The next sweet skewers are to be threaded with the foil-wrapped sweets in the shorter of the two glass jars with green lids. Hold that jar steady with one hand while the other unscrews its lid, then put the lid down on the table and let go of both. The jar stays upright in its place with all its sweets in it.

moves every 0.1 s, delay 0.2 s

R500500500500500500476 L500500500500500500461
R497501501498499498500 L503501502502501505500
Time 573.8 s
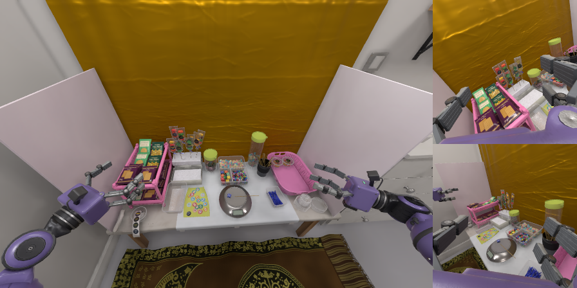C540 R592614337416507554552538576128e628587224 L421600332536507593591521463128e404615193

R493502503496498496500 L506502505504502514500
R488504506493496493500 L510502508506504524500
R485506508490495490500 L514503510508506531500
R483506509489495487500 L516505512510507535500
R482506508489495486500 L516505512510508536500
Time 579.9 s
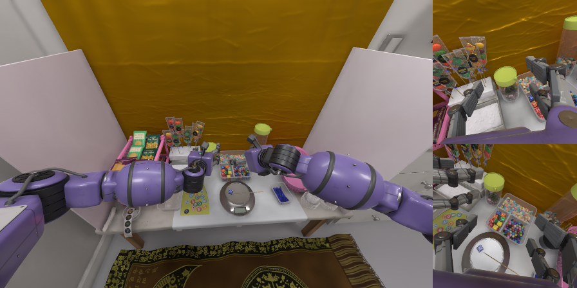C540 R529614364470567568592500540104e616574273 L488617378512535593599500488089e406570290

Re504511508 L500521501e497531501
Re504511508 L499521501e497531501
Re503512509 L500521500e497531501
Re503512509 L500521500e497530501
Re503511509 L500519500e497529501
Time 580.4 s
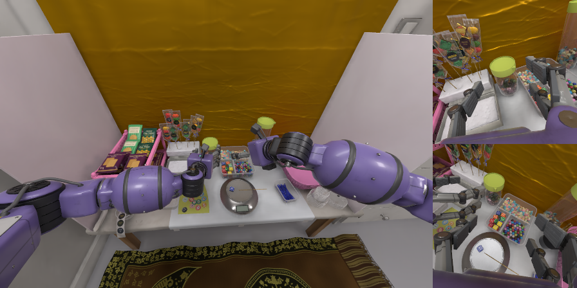C540 R529599359470567568592500540104e620566273 L489615373512535593599500487089e404576286

R500500500e503510508 L500517500e497528501
R500501500e502510508 L500516500e497527501
Re502510508 L500515500e497526502
Re501509507 L501514500e498523501
Re500507506 L500512500e499519500
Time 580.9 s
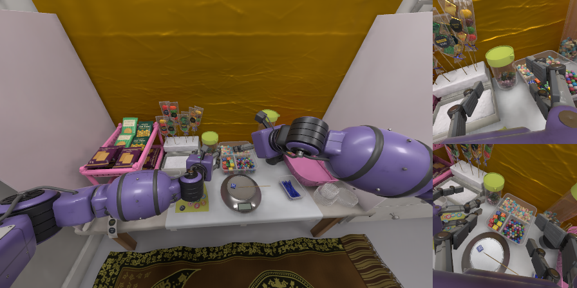C540 R529588355470567568592500540104e621560273 L489612369512535593599500487089e403577283

Re500505504 L500509500e499517498
Re500504504 L500509500e500515498
L501507500e500512498
R500502500 Le500510497
L500502500
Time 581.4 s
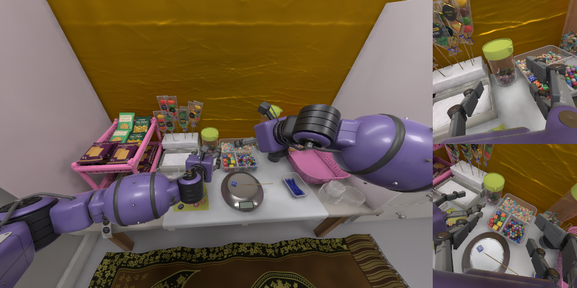C540 R529581352470567568592500540104e622556273 L489611367512535593599500487089e403580280

hold
hold
R493503509497502499500 L500507509
R485505519494505499500 L500513520
R478507527492506498500 L501518528
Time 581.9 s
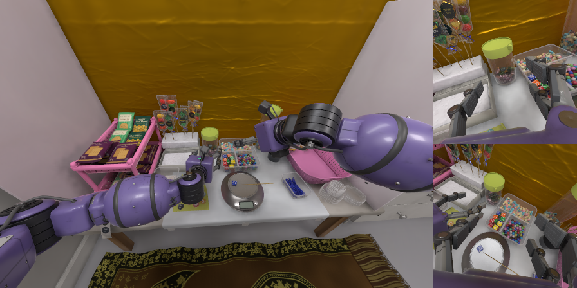C540 R529581353470567568592500540104e622556274 L489611367512534593599500487089e403582280

R475507530491507498500 L502518530
R473507532491508498500 L502517531
R472508532491509498500 L502515532500501500500
R473508532491508498500 L502512530
R473508533491508498500 L502510526
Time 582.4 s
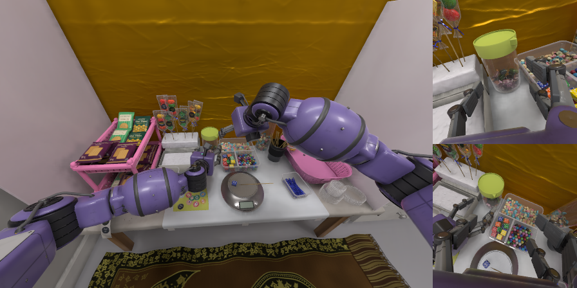C540 R516584368481578559596503527104e601564293 L490621383511534593599500488089e410584283

R473508533491508498500 L502508520
R473508532491508498500 L501506516
R474510532491508498500 L502505511
R475512531492508498500 L501503508500500500481
R479515526493508498500
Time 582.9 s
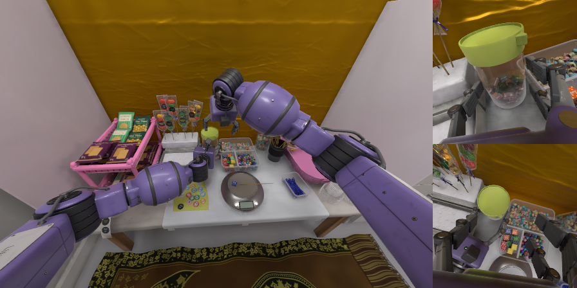C540 R501589386493589545599502512104e572561308 L491625395512534593599500487089e418585287

R483517521494506498500
R489515515497503499500 L500500500
R493511510
R498507505
hold
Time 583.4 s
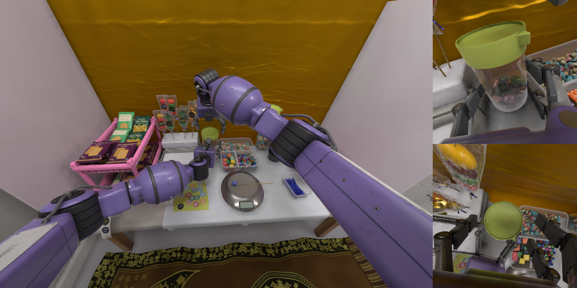C540 R492596398500594534600499502104e547554314 L491626396512534593599500487081e419585287

hold
hold
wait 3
R501501501
hold
R500500500
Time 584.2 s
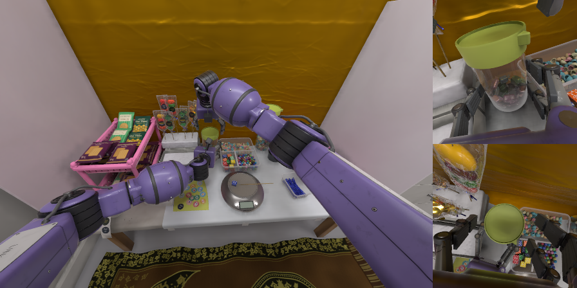C540 R491597398500594535600500502104e545554314 L491626396512534593599500487081e419585287

hold
R500501500
R500506500
R500511500
R500513501
R500513501
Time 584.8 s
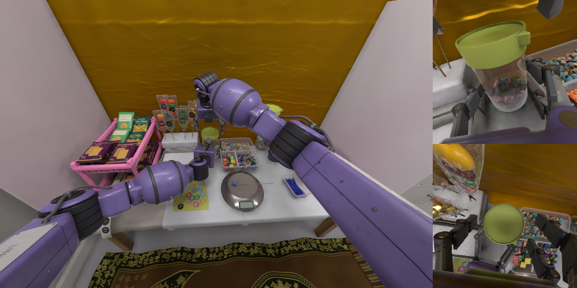C540 R491599399500594535600500502104e545556313 L491626396512534593599500487081e419585287

R500511500
R500508500
R499504500
hold
hold
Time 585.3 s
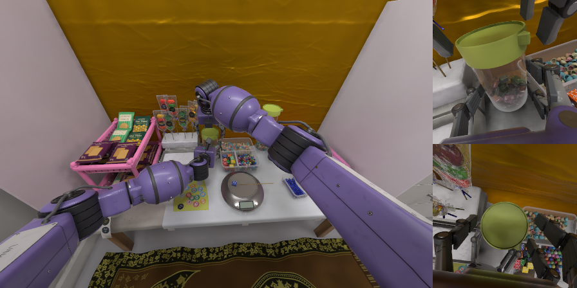C540 R491605399500594535600500502104e545558313 L491626396512534593599500487081e419585287

R501500500500500500466
hold
hold
hold
hold
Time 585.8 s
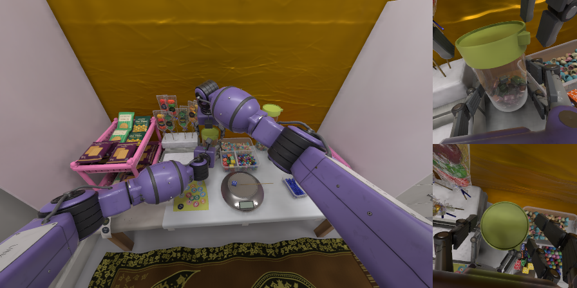C540 R491605399500594535600500502104e545558313 L491626396512534593599500487081e419585287

hold
hold
hold
R501501500500499500500
R501501500500493500500
R501501500500486500500
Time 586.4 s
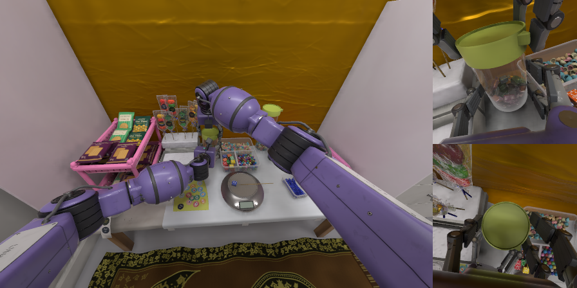C540 R491605399499594535600500502085e545558313 L491626396512534593599500487081e419585288

R501501501500481500500
R502501501500480500500
R502501501500479500500 L499500500501503499500
R502501501500478500500
R502501501500478500500
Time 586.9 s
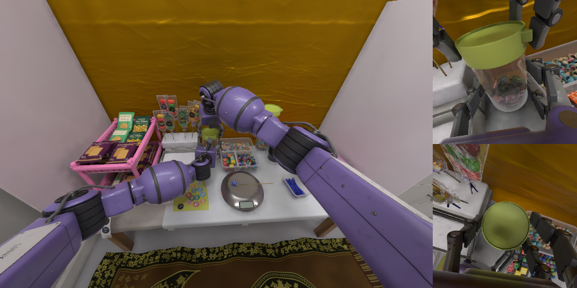C540 R491605399492594534598500522085e549558313 L491626396509535593599501490081e421586288

R502501501500479500500
R502501501500480500500
R502501501500481500500
R502501501500482500500
R501501500500483500500
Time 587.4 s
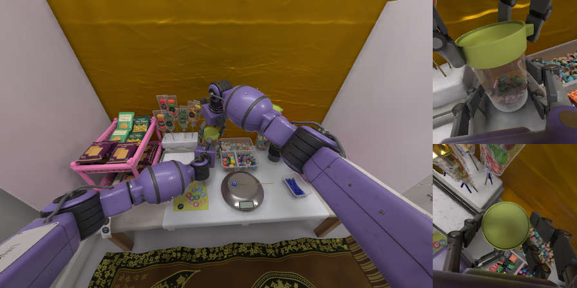C540 R492605399479593529581500558085e553557313 L491626396511534593599501488080e420585288

R501501501500483500500
R501501501500482500500
R501501501500482500500
R501501501500482500500
R501501501500482500500
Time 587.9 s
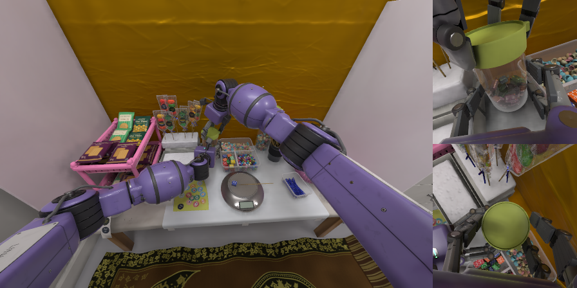C540 R492605399472594521560500580085e552556313 L491626396512534593599501487080e420585288

R501501500500484500500
R501501500500490500500
hold
hold
R501501500500500500523
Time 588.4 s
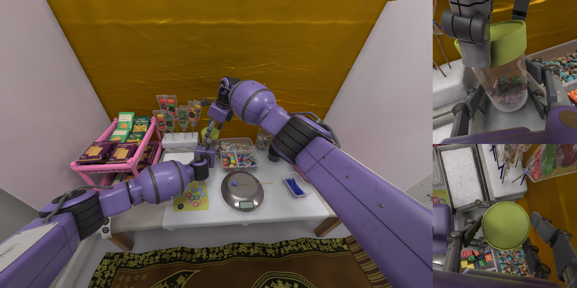C540 R492605399467593512535500594085e547552314 L491626396512534593599501487080e420585288

hold
hold
hold
hold
R499499500
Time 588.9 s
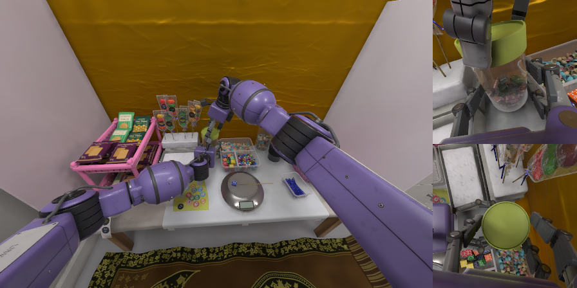C540 R493605399467594512535500594091e547552314 L491626396512534593599501487080e420585288

R499499500500501500500
R500499501500507500500
R501498502500514500500
R500498501500517500500
R499499500500518500500
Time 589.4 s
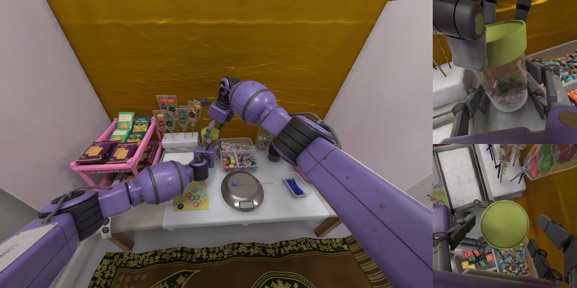C540 R493605399468594515542500591108e548552314 L491626396512534593599500487080e419585287

R500501500500518500500
R500501499500517500500
R500500499500517500500
R500500500500517500500
R500500500500517500500e500506499
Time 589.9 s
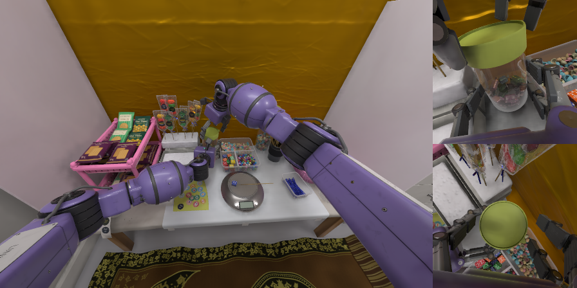C540 R493604399475594525570500572108e553555313 L491626396512534593599500487080e419585287

R499500499500517500500
R499500499500517500500
R499499500500517500490
R498501499500517500500
R497502499500516500500
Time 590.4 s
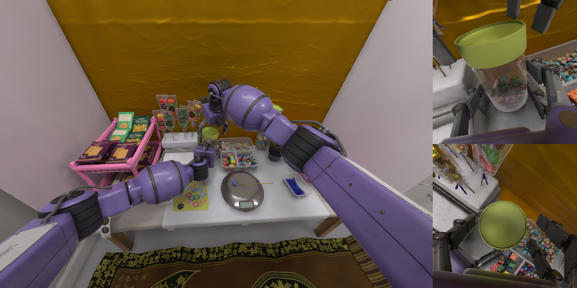C540 R493604399485594532589500545108e553557313 L491625396512534593599500487080e419585287

R498501499500510500500
R499500500
hold
R500500500500500500472
hold
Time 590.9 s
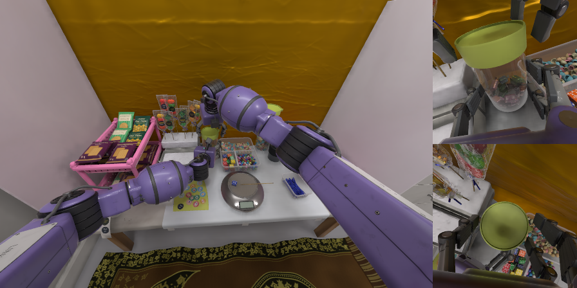C540 R492604399491594534596500527098e550558313 L491625396512534593599500487080e419585287

hold
hold
R501501500500499500500
R501501500500492500500
R502501500500485499500
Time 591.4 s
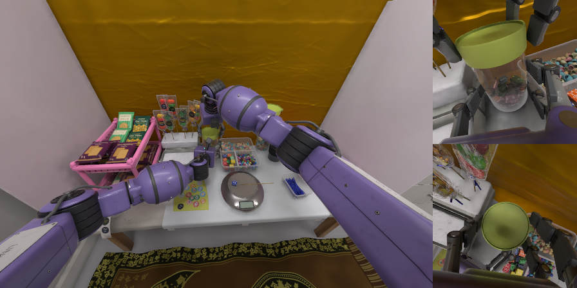C540 R491604399490594534596500527086e550558313 L491626396512534593599501487080e419585287

R502501501500483499500
R502501500500483500500
R502501500500482500500
R501501501500482499500
R501501501500482499500
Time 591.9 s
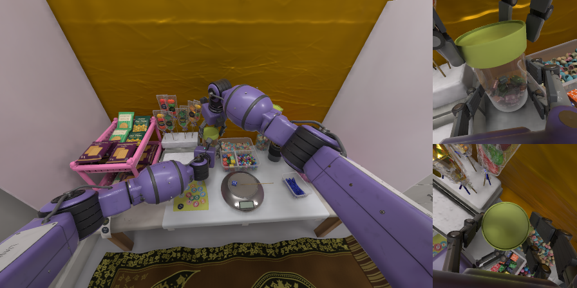C540 R492604399481593530585500552086e553557313 L491626396512534593599501487080e419585288

R501501501501482500500
R502501500501482500500
R501501501500482500500
R501501501500482500500
R501501501501482500500
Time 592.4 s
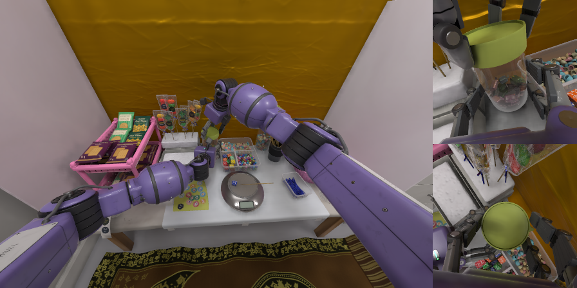C540 R492604399472593522563500578086e553556313 L491626396512534593599501487080e419585288

R501501501501483499500
R501501501500484499522
R501501500500490500500
R501501500501496500500
hold
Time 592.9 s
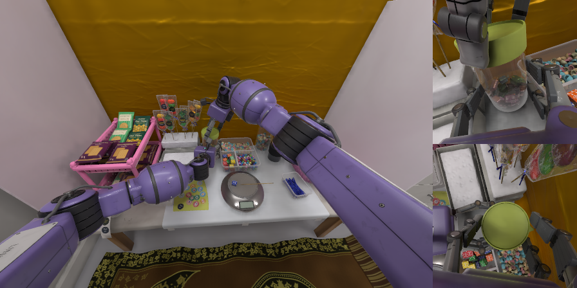C540 R492604399467593512536501593086e547551314 L491626396512534593599501487080e419585288

hold
hold
hold
hold
R499500500500501500500
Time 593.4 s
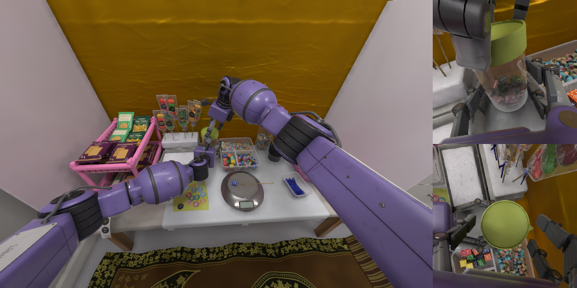C540 R493604399467593513534500594108e547551314 L491625396512534593599500487080e419585287

R500499501500508500500
R501498502500514500500
R501499502500517500500
R500499500500518500500
R500500499500517500500
R500500500500517500500
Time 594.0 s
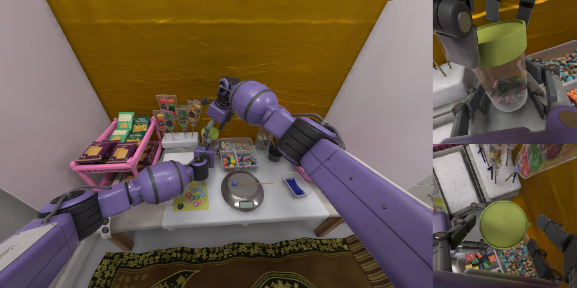C540 R493604400469593518551500586108e551553314 L491625396512534593599500487080e419585287

R500500500500517500500
R499500499500517500500
R500501499499517500500e498506498
R499501499499517500500
R499501499500517500500
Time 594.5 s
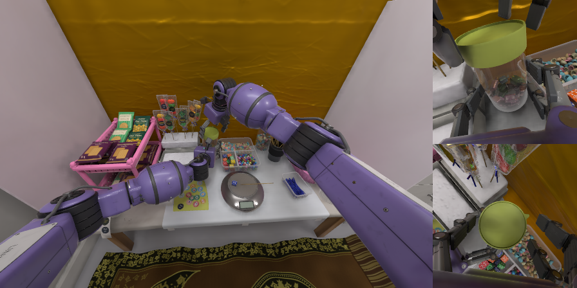C540 R493604399477593528576499564108e554555313 L491625396512534593599500487080e419585287

R500499500501517500500
R500500500500518500500
R499500500500517500500
R499500499500517500500
R499500499500517500500
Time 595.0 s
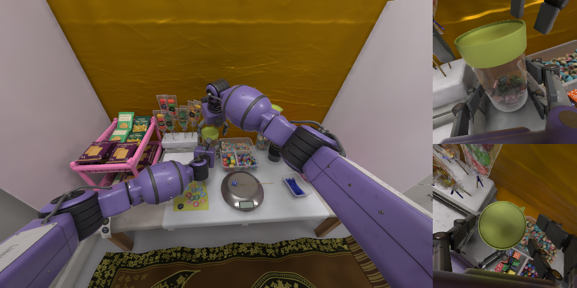C540 R492604399489594534595500532108e551557313 L491626396512534593599500487080e419585287

R499500500500517500500
R500500500500517500490
R498501500500517500500
R497502500500516499500
R497501500500510499500
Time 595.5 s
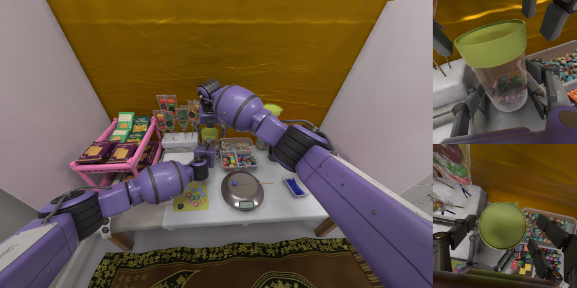C540 R492604399499593536600500503108e547557313 L491626396512534593599500487080e419585287

hold
hold
R500500500500500500472
hold
hold
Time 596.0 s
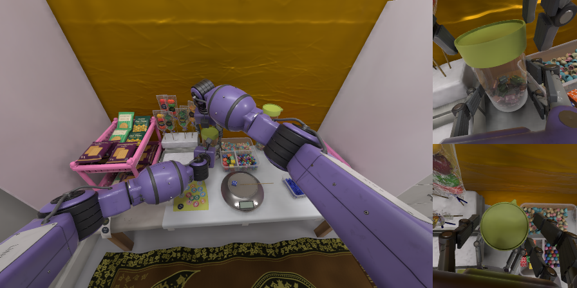C540 R491604399505593535599500487098e542556313 L491626396512534593599500487080e419585287

hold
R501501500500498500500
R501501500500492500500
R502501500500486500500
R502501500500483500500
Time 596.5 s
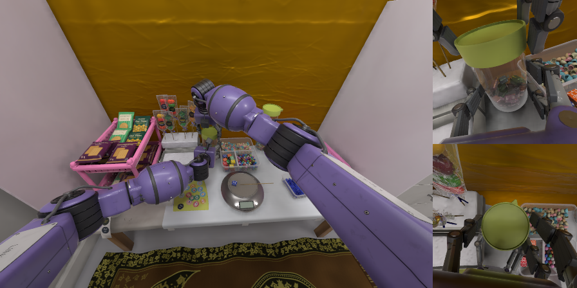C540 R491604399504593535599500490086e544556313 L491626396512534593599501487080e419585287

R502501500500482500500
R501501500500482499500
R502501500500482499500
R502501500500482500500
R502501500500482500500
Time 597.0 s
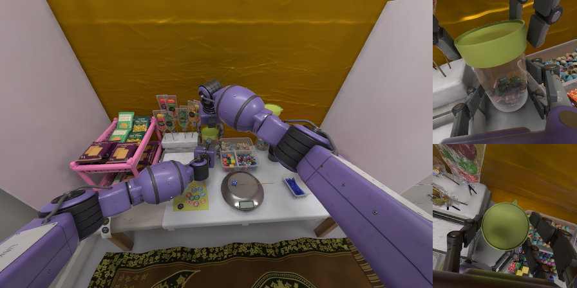C540 R491604399493594535598500518086e549557313 L491626396512534593599501487080e419585288

R502501500500482499500
R502501500500482500500
R502501500500482500500
R502501500500482499500
R502501501500482499500
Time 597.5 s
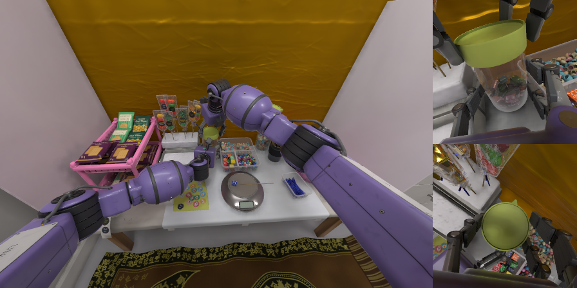C540 R492604399482593531587500550086e553557313 L491626396512534593599501487080e419585287

R502501501500482500500
R502501500500483500500
R502501500500483500500
R502501501500482500500
R502500501500482500500
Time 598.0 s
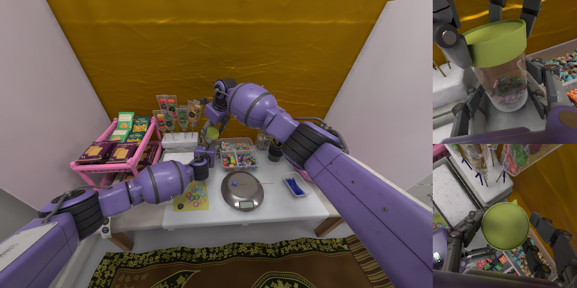C540 R492604399473593523566500575086e553555313 L491626396512534593599501487080e419585288

R501498501500482500500
R501495500501484499500
R501495500501490499500
hold
hold
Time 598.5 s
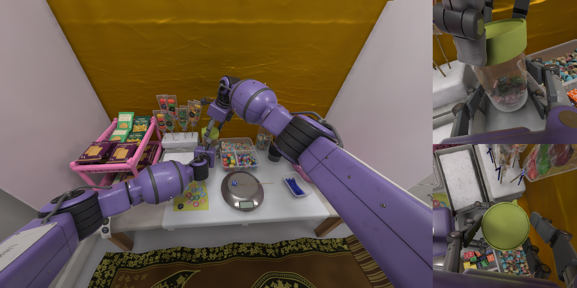C540 R492603399467593513538500593086e548551314 L491626396512534593599501487080e419585287

R501495501
R501489501
R502482501
R505478499
R518483491
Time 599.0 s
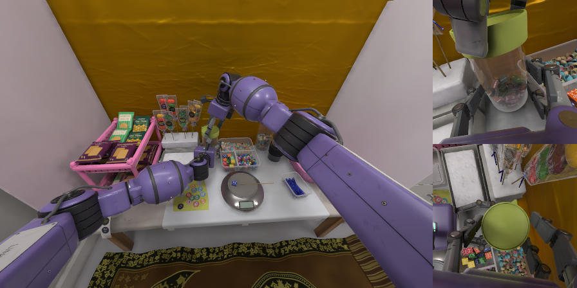C540 R493601399467593513535500594086e547549315 L491626396512534593599501487080e419585287

R531493483
R540505480499501501500e551521489
R542511478 L500500500
R542515478499501500500
R542515478499501500500
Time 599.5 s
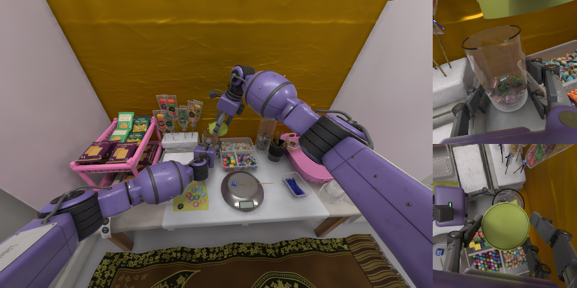C540 R505595393467594514536499593086e565552312 L491626396512534593599500487080e419585287

R542515478
R543515478499501500500
R543516478
R542515478499501500500
R542515478499501501500
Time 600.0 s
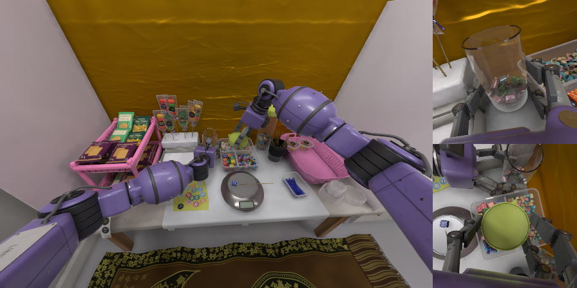C540 R528602381468594514538499593086e590560301 L491626396512534593599500487080e419585287

R542515478
R542515478500501500500
R542515479
R539519480499501500500
R534525483499501500500
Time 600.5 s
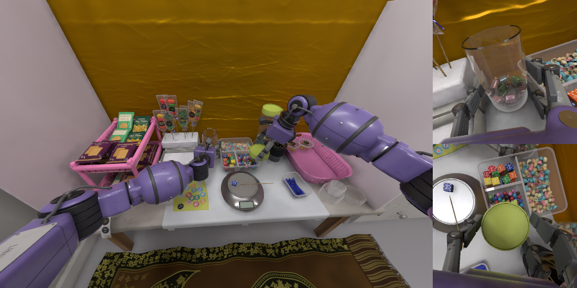C540 R551611369467593515540499592086e610561286 L491626396512534593599500487080e419585287

R522530489
R510531495
R503528498
R500522500
R500516500
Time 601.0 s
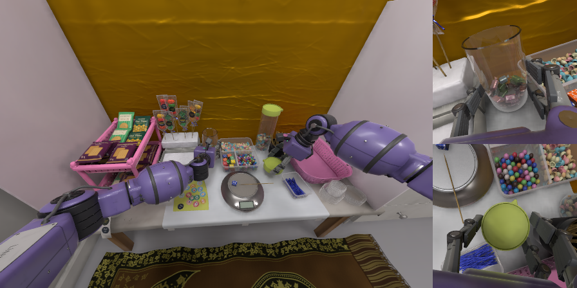C540 R566625362467593514540500591086e619563275 L491626396512534593599500487080e419585287

R500511500
R500508500
R500505500
R500504500
hold
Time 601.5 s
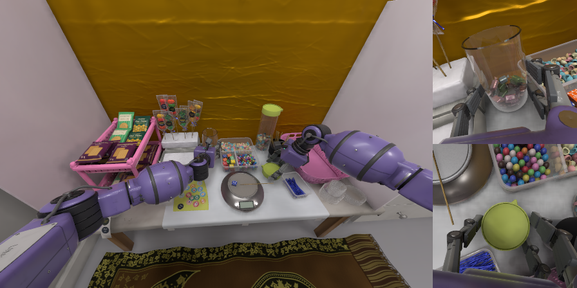C540 R566633362468594515541500591086e618566275 L491626396512534593599500487080e419585287

hold
R500504500499500501513 L501500500500500500510
L501500500500500500508
hold
hold
hold
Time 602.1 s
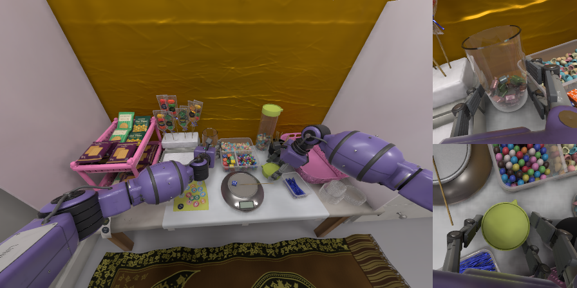C540 R566633362468594515541499591086e618566275 L491626396512534593599500487081e419585287

hold
R500498499 L499500498
R500493500 L499498494
R500486500500501501500 L499495487
R500478500501501502500 L499492480
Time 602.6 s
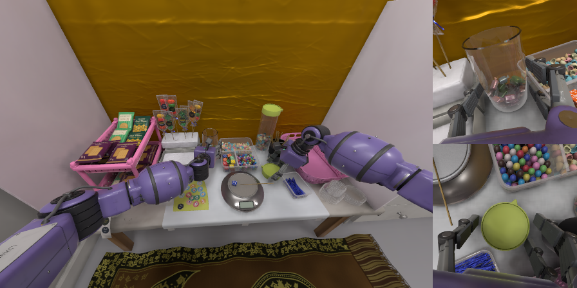C540 R566633361468594515541500591099e618567275 L491625396512534593599500487089e419585287

R501470498503503504500 L497489473
R504464495504506507500 L497484466
R507463489505507510500 L497479463
R511464485506508511500e526476464 L498475464
R511469484505507510500 L498476470
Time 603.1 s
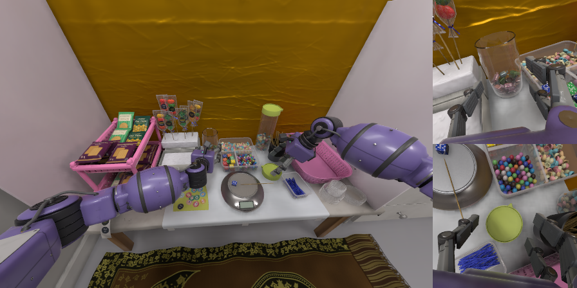C540 R567620361463591520546499589099e623560270 L490620383512534593599500487089e411585283

R509476486504505508500 L498481477
R506485492503504506500 L499488487500500500500
R502494496 L500494495
hold
hold
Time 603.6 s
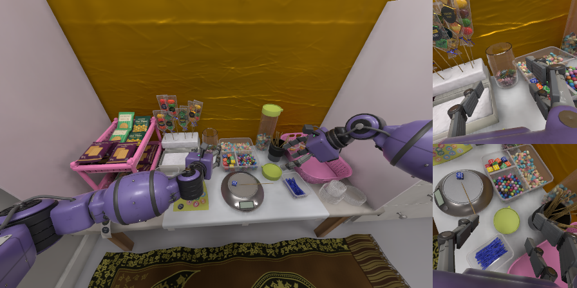C540 R572605354452581533556499583099e633548255 L489609368512534593599500487089e403582280

hold
hold
hold
hold
hold
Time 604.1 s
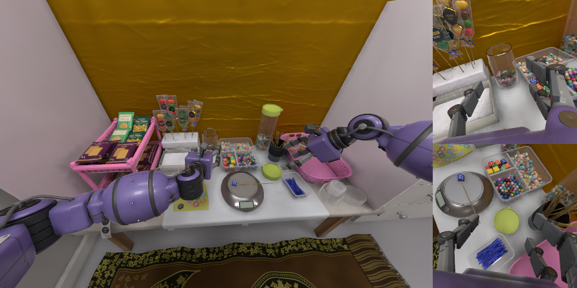C540 R572605353452581533556500583099e634547255 L489609368512534593599500487089e403582280

hold
hold
hold
hold
hold
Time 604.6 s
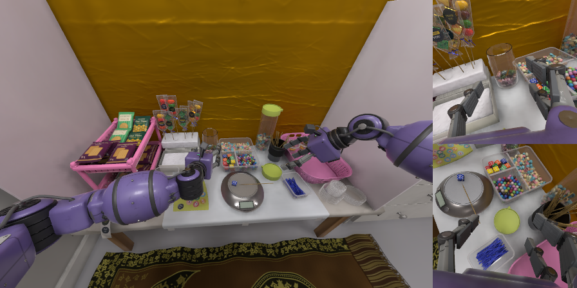C540 R572605353452581533556500583099e633547255 L489609368512534593599500487089e403582280

done
